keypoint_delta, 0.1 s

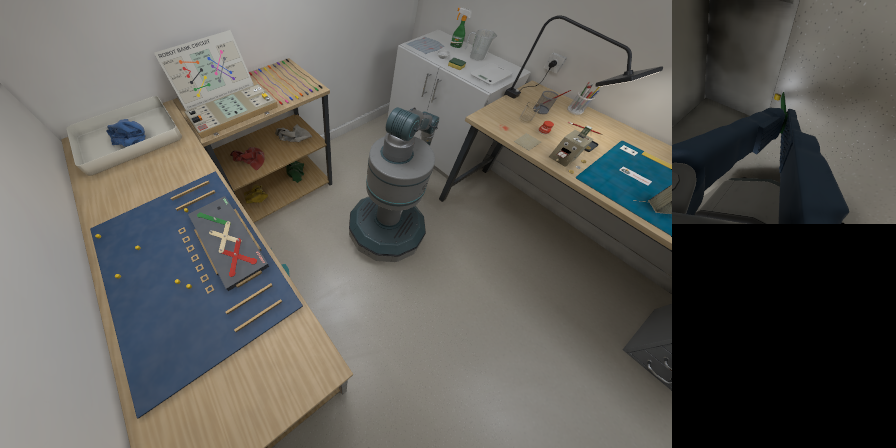R 531 1643 1539, -20 97 15, 79 25 -56, 2. Base. Camera 1778, -2 83 56, 100 2 0

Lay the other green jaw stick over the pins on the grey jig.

R498500497504501497497499502 B500500500
